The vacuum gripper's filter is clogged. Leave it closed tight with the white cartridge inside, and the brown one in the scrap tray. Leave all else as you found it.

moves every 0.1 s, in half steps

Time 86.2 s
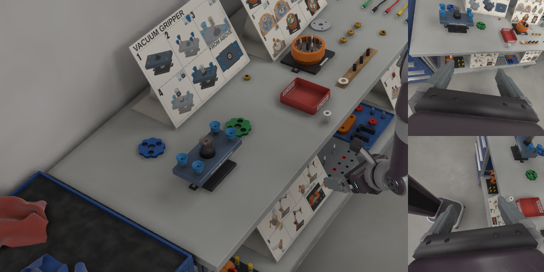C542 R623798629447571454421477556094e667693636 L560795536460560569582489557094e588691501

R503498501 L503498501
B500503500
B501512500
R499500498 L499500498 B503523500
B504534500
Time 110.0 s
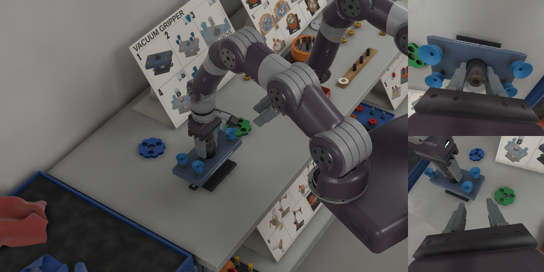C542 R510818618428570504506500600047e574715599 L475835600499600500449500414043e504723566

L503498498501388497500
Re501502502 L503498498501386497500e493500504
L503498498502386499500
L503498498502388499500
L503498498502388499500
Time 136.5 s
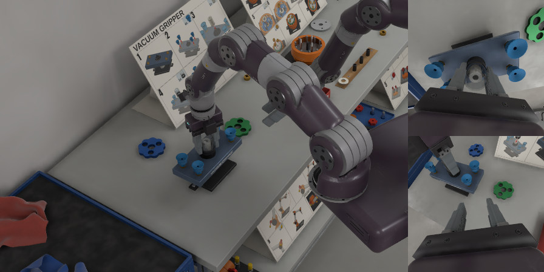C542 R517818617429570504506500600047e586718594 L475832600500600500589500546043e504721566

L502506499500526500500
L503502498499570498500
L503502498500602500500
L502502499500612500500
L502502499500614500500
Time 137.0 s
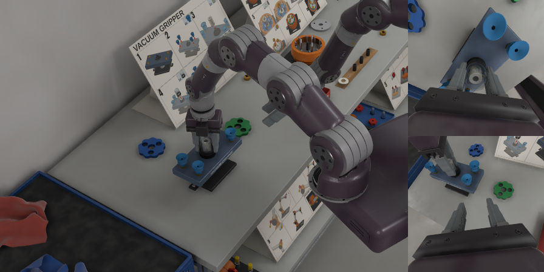C542 R517818617429570504506500600047e586718594 L475833600500600500599500484042e503722566

L502502499500614500500
L502502499500614500500
L502502499500614500500
L502502499501614502500
L502502499501614502500
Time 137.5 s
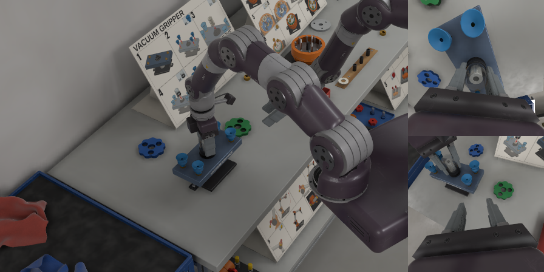C542 R517818617429570504506500600047e586718594 L475833600501600500526499403042e503722566

L502500499501614502500
L502500499501614502500
L502500499501614502500
L502500499501614502500
L502500499501614502500
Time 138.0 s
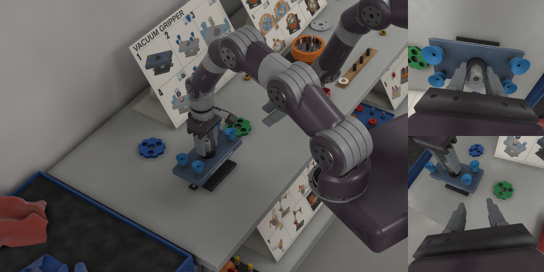C542 R517818617429570504506500600047e586718594 L475833600501600499429500429042e504722566

L502500499503614501500
L502500499503614501500
L503500501500612500500
L503500501500612500500
L503500501500614500500
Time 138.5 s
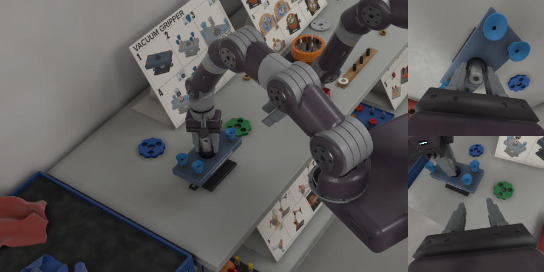C542 R517818617429570504505500600047e586718594 L475833600501600499403501526042e504722566

R503498501 L502500499501614502500
L502500499501612502500
L502500499501612502500
L502500499501614502500
L503500498501614502500
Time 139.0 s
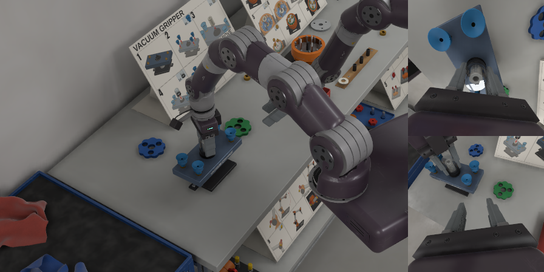C542 R517818618429570504506500600047e586718594 L475833600501600499474501597042e504723566

L503498498503612501500
L503498498503612501500
L503498498503612501500
L503496498502588499500
L503496498502544499500
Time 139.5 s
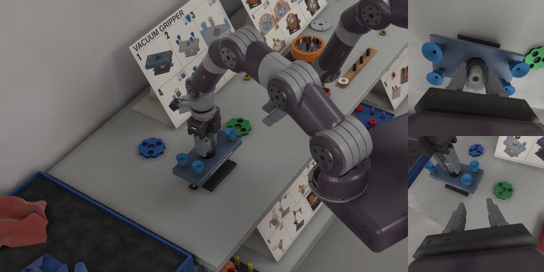C542 R517818618429570504506500600047e586718594 L475833600500600499557500582042e504722566

hold
hold
L503496498502500499513
hold
L502498499502492499500
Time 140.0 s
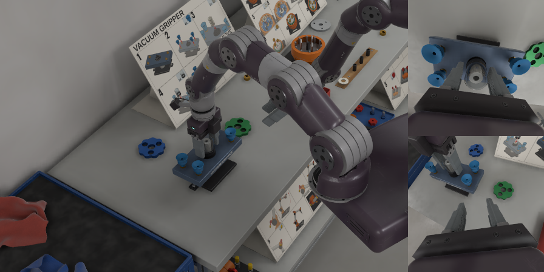C542 R517818617429570504506500600047e586718594 L475833600501600500561500579055e504722565

L501500502500452500500
L503500501500412500500
L504500500500392500500
L503498498500386500500
L502498499500386500500
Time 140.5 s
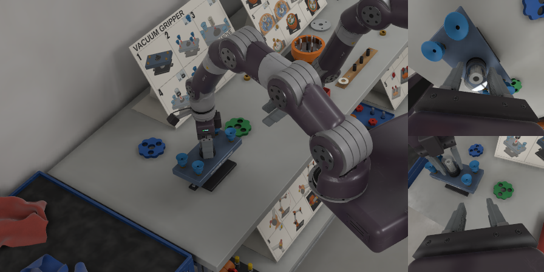C542 R517818618429570504506500600047e586718594 L475833600501600500481500598055e504723565

L502500499500388500500
L502500499499388498500
L502500499499388498500
L502500499500386500500
L503500498500386500500
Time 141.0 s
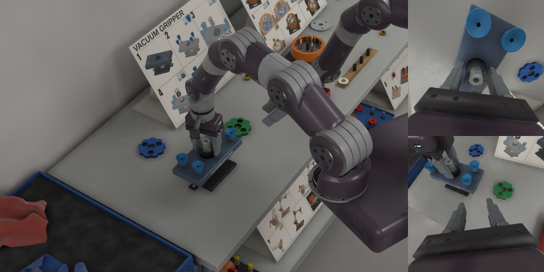C542 R517818618429570504506500600047e586718594 L475834600501600500405501533055e504723565

L502498499500388500500
L502498499500388500500
L503498501499388498500
L503498501499388498500
L502498499500388500500
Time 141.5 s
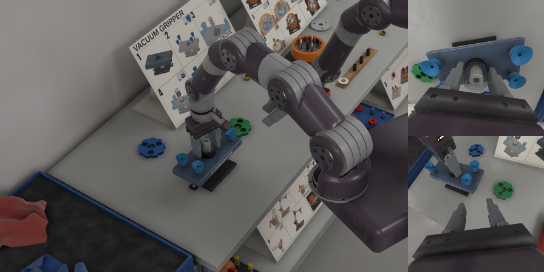C542 R517818618429570504506500600047e586718594 L475834600501600500417501444055e504724566

L503498498500386500500
L503498498500386500500
L502498499500388500500
L502498499500388500500
L503498498500386500500
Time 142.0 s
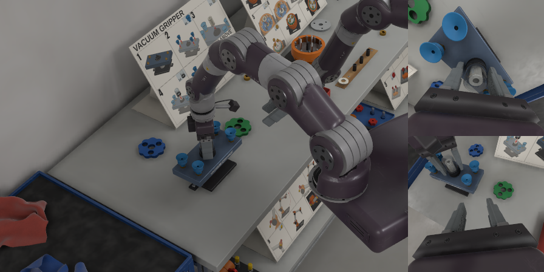C542 R517818618429570504506500600047e586718594 L475834600500600500518499402055e504724566

L503498498500386500500
L503498501500396500500
L503498501500434500500
hold
hold
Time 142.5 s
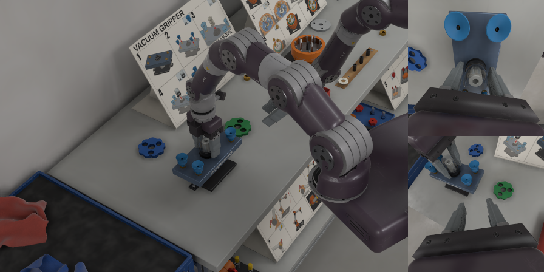C542 R517818618429570504506500600047e586718594 L475834600501600499571499430055e504724566

L502496499502500499500
hold
hold
L502498499498500501460
L502498499498500501460
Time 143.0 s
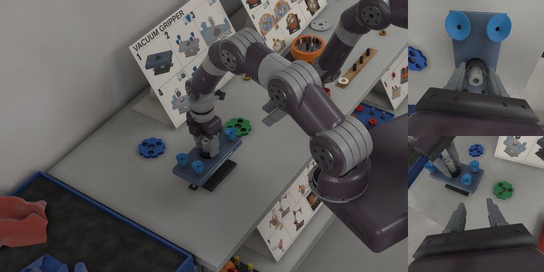C542 R517818617429570504506500600047e586718594 L475834600501600499571499430044e504724565

L503498498500500500460
L503498498500500500490
L503498498500508500490
L503498498501548502490
L503498498501588502500
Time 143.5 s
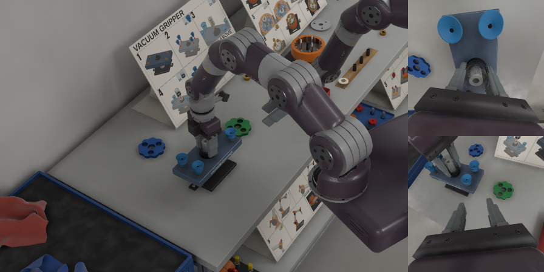C542 R516818618429570504506500600047e586718594 L475834600501600499553499415043e504724565

L503498498501608502500
L503498498501614502500
L503498498502614499500
Re500502500 L503498498502614499500e495498503
L503498498502612499500
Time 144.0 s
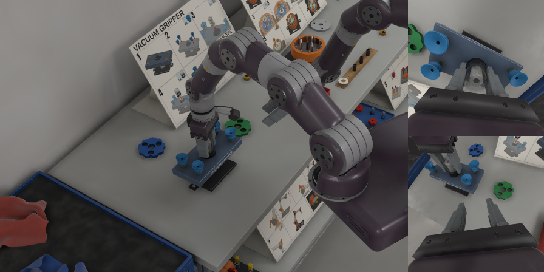C542 R517818618429570504506500600047e586718594 L475834600501600499464499407043e504723566

L503498498502612499500
L503498498502612499500
L503498498502614499500
L502498496502614499500
L502498496502612499500
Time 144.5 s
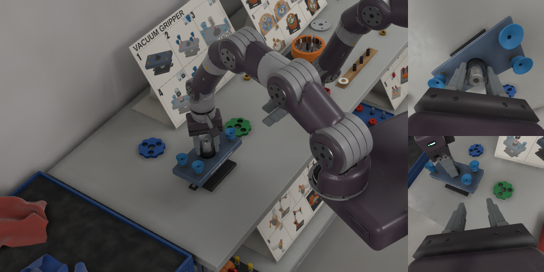C542 R517818618429570504506500600047e586718594 L475834600500600500401500484043e504723566

L502498496500612500500
L502498496500612500500
L502498496500612500500
L501498497500614500500
L501498497501614502500
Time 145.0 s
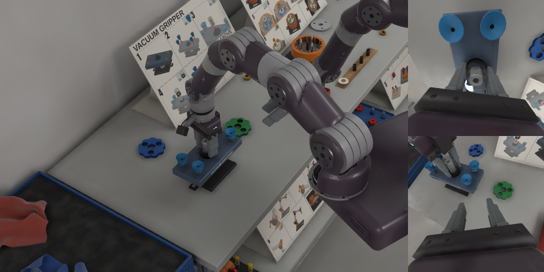C542 R517818618429570504506500600047e586718594 L475834600501600500445501584043e503723566

L501498497501612502500
L502498499501612502500
L502498499501612502500
L502498499501612502500
L502498499501606502500
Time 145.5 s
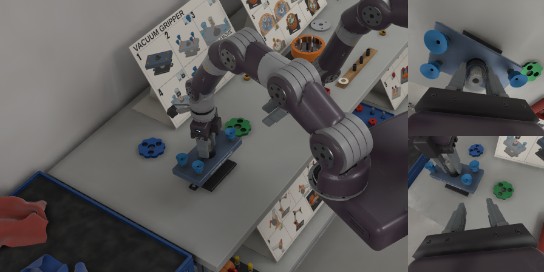C542 R517818618429570504506500600047e586718594 L475834600501600499543500590043e504724566

L502498499503568501500
hold
hold
hold
L502498499500500500512
hold
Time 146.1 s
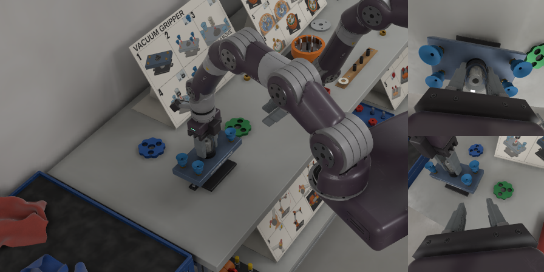C542 R517818618429570504506500600047e586718594 L475834600500600499561500580052e504724566

hold
hold
L502498499502474499500
L502498499502430499500
L503496498500400500500
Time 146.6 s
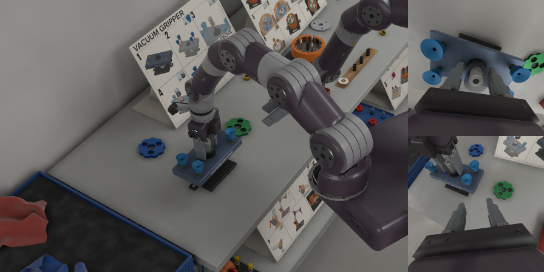C542 R517818618429570504506500600047e586718594 L474834600501600500540500591055e503724566

L503496498498390501500
L503498501500388500500
L503498501500386500500
L502498499499386498500
L502498499499388498500
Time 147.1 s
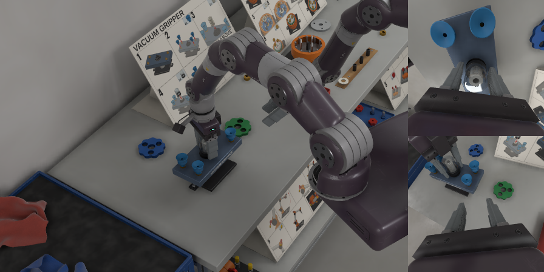C542 R517818618429570504506500600047e586718594 L475834600501600500442501581055e504724566

L502498499500388500500
L503498498500388500500
L503496498500386500500
L502496499500386500500
L503498501499388498500
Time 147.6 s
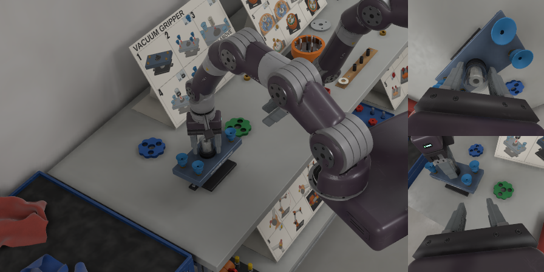C542 R517818618429570504506500600047e586718594 L475834600500600500400500501055e504724565

L503498501499388498500
L502498499500388500500
L502496499500388500500
L502496499500388500500
L502498499500386500500
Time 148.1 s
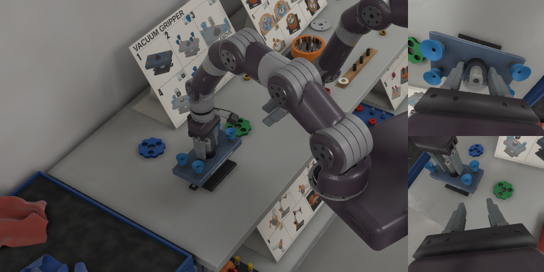C542 R517818618429570504506500600047e586718594 L475834600501600500448500415055e504724566

L503498498500386500500
L503498498500388500500
L502498499500388500500
L503498501500388500500
L502498499500412500500
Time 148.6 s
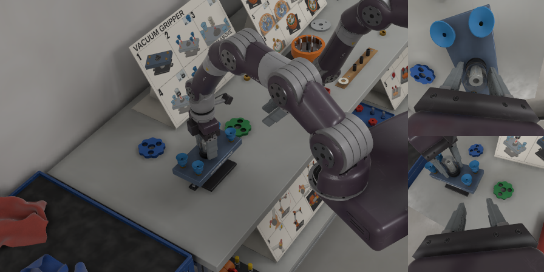C542 R517818618429570504506500600047e586718594 L474834600500600500548499412055e504724566

L503498498500456500500
hold
hold
hold
L502498499500500500460
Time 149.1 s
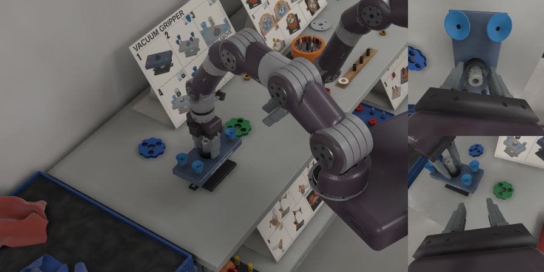C542 R517818618429570504506500600047e586718594 L475834600501600499572499430055e504724566

L502498499500500500460
L502498499500500500490
L502498499500500500490
L502498499500526500490
L502498499500570500500
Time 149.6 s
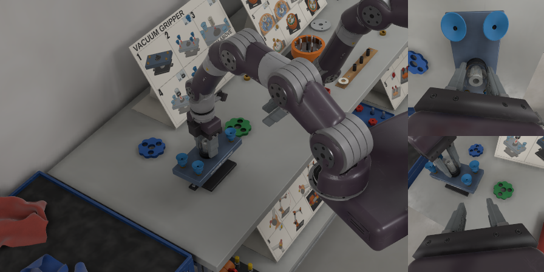C542 R517818618429570504506500600047e586718594 L475834600501600499567499425044e504724566

L502498499500602500500
L502498499500612500500
L502498499501612502500
L502498499501612502500
L503498501502614499500
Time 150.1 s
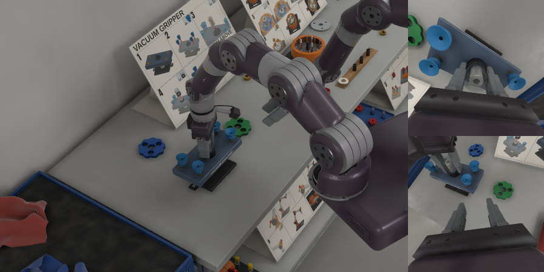C542 R517818618429570504506500600047e586718594 L474834600501600499464500407044e504724566

L503498501502614499500
L503498501503614501500
L503498501503612501500
L502498499502612499500
L502498499500614500500
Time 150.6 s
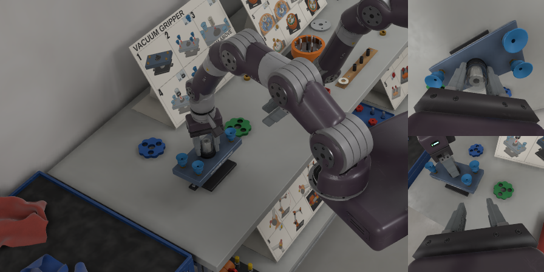C542 R517818618429570504506500600047e586718594 L475835600500600499401500485044e504724566

L502498499500614500500
L502498499500612500500
L502498499500612500500
L503498498502614499500
L503498498502614499500
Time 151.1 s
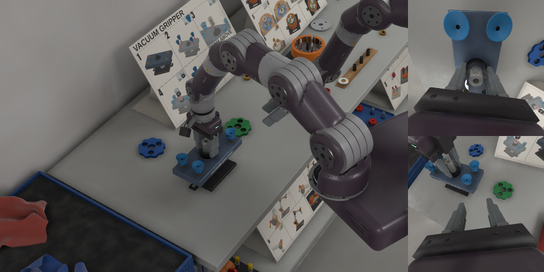C542 R517818618429570504506500600047e586718594 L475835600501600500437501578044e504724565

L502498499501614502500
L502498499501614502500
L502498499501614502500
L502496499501614502500
L502496499501612502500
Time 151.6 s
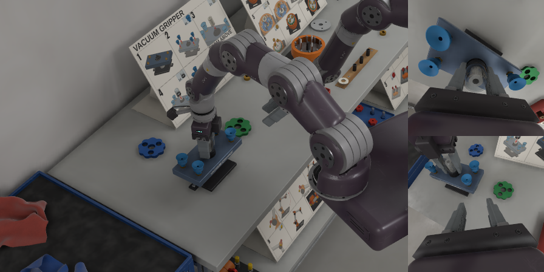C542 R517818618429570504506500600047e586718594 L475835600501600499526501596044e504725565

L502496499503588501500
L502496499503544501500
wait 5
L502494499
hold
hold
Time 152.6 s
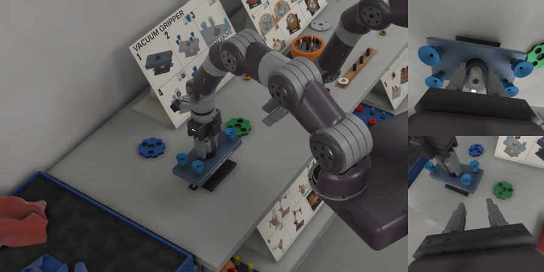C542 R517818618429570504506500600047e586718594 L475835600501600499562500579044e504724565

L502494499502500499511
hold
hold
hold
L503500501500476500500
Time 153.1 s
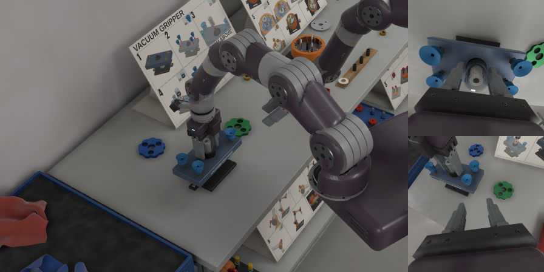C542 R517818617429570504505500600047e586718594 L475834600501600500560499580055e504724565

L503500501500432500500
L502498499500400500500
L502496499500388500500
L503496498500388500500
L503498498499388498500
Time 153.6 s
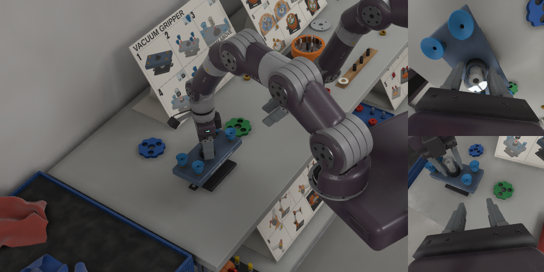C542 R517818617429570504506500600047e586718594 L475834600501600500472500596055e504724565

L502498499499388498500
L502498499498388501500
L502498499498388501500
L503498501500388500500
L502498499500388500500
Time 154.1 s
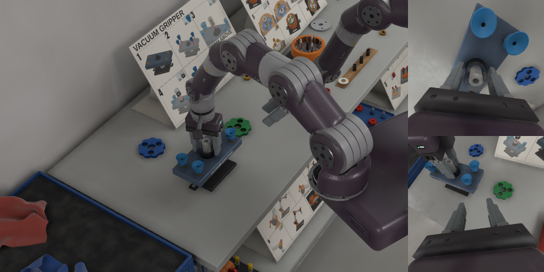C542 R517818618429570504506500600047e586718594 L474834600500600500403500525055e504724565

L503498498499388498500
L503496498499388498500
L502498499500388500500
L502498499500388500500
L503498501500388500500
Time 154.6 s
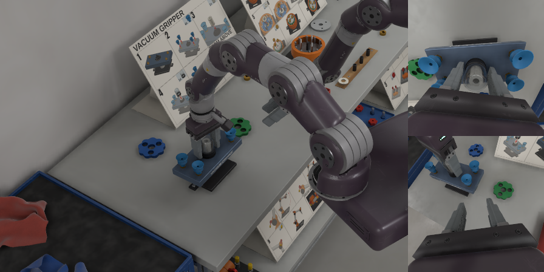C542 R517818618429570504506500600047e586718594 L474834600501600499429500429055e504725565

L503498501500386500500
L503498498500388500500
L503498498500388500500
L502496499500388500500
L502496499500388500500
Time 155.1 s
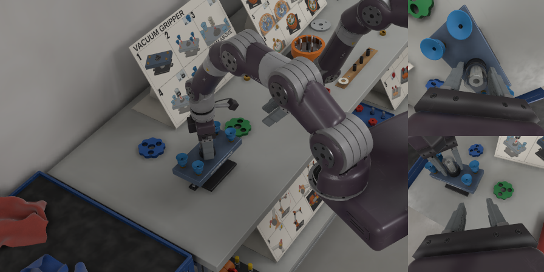C542 R517818618429570504506500600047e586718594 L474834600501600499525499403055e504725565

L502498499500388500500
L502498499500412500500
L502498499500456500500
hold
hold
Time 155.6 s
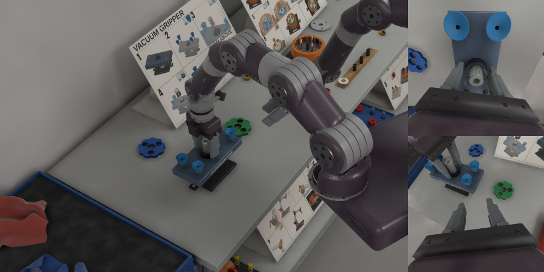C542 R517818618429570504506500600047e586718594 L474834600501600499569499428055e504725565

hold
hold
L504498500
hold
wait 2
L502498499501500502460
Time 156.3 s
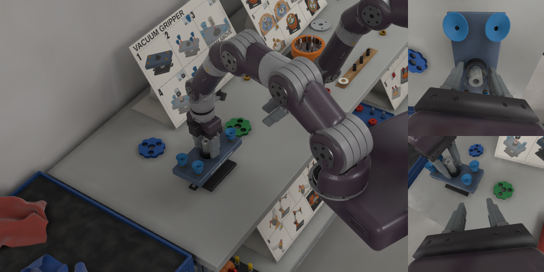C542 R517818618429570504506500600047e586718594 L475834600501600499569499428055e504725565

L502498499501500502460
L502498499500500500460
L502498499500500500490
L502498499500524500490
L503498498500566500490
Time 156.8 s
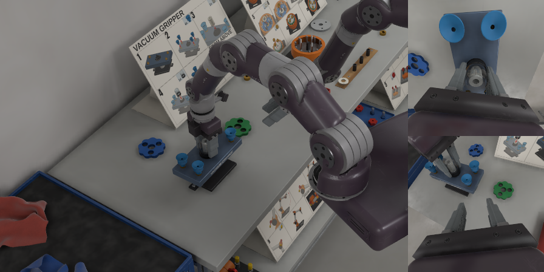C542 R517818618429570504506500600047e586718594 L475834600501600500559499419043e504725565

L503498498500596500500
L503498498500606500500
L503498498500606500500
L503498498500606500500
L503498498501606502500
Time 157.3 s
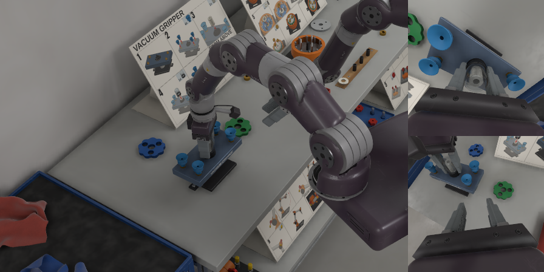C542 R517818618429570504506500600047e586718594 L475835600501600499467500406043e504725565

L503498498501606502500
L503498498500608500500
L503498498500608500500
L503498498500606500500
L503498498500606500500
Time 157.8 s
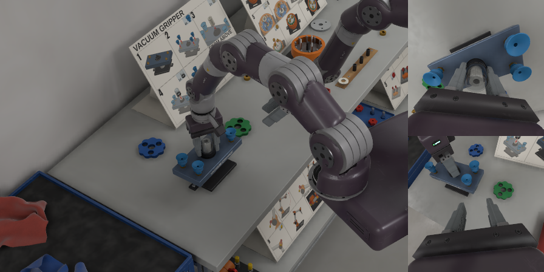C542 R517818618429570504506500600047e586718594 L475835600500600499403500476043e504725565

L503498498500608500500
L503498498500608500500
L503498498500606500500
L503498498500606500500
L503498498500608500500
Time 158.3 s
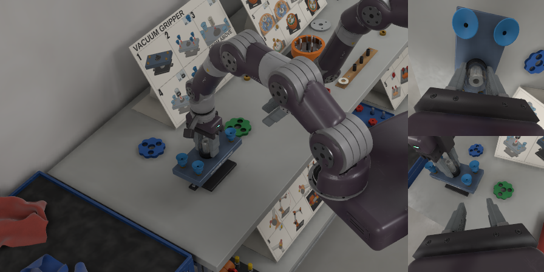C542 R517818618429570504506500600047e586718594 L475835600501600499426501568043e504725565

L503498498500608500500
L503498498500600500500
L503498498500588500500
L503498498500574500500
L503498498500564500500
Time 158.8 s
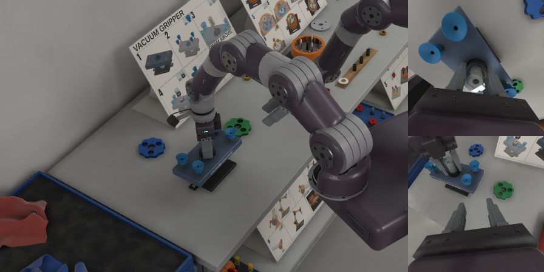C542 R517818618429570504506500600047e586718594 L475835600501600499498501600043e504725565

L503498498502556499500
L502498499500548500500
L501498497501538502500
L502498499501524502500
hold
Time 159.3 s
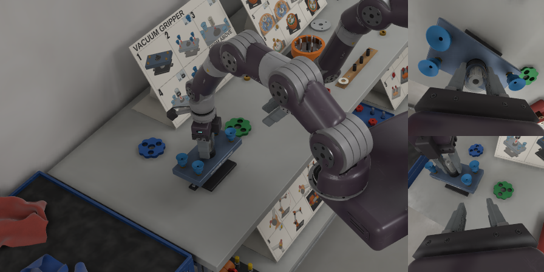C542 R517818618429570504506500600047e586718594 L475835600500600500525500597044e504725565

hold
L503498498500504500524
hold
hold
hold
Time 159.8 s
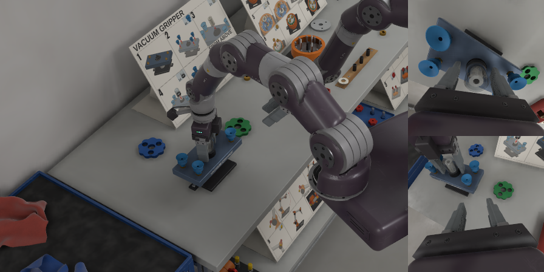C542 R517818618429570504506500600047e586718594 L475835600501600500527500596068e504725565

L502494499500502500500
L502474499
L502448499
L503426498
L506414491
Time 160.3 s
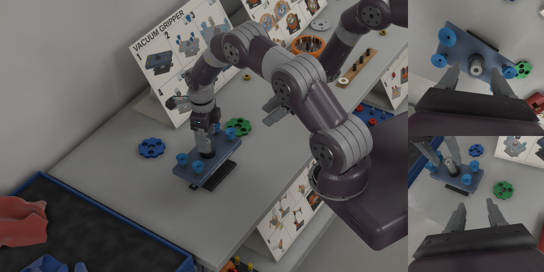C542 R516818618429570504505500600047e586718594 L475823600500600500528500596068e506717563

L516422469500498500500
L526438444499496498500
L534458427499494498500
L537472420497492499500
L533482428497494499500
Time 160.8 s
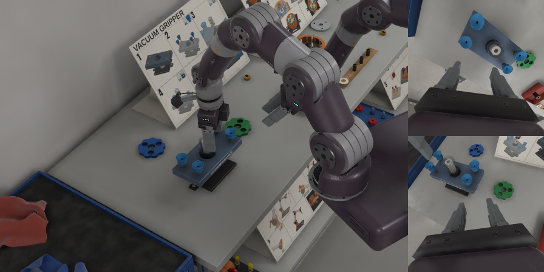C542 R517818617429570504505500600047e586718594 L482811584500600500523500597068e511700553

L526486444499496498500
L518492468499496498500
hold
hold
hold
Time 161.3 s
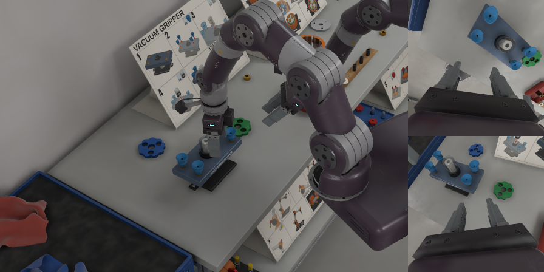C542 R517818618429570504506500600047e586718594 L484810578501600500521500598068e512696549

hold
hold
hold
hold
L502498499
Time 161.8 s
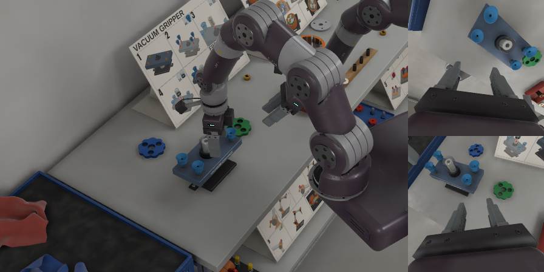C542 R517818617429570504506500600047e586718594 L484810578501600500521500598068e512696549

hold
hold
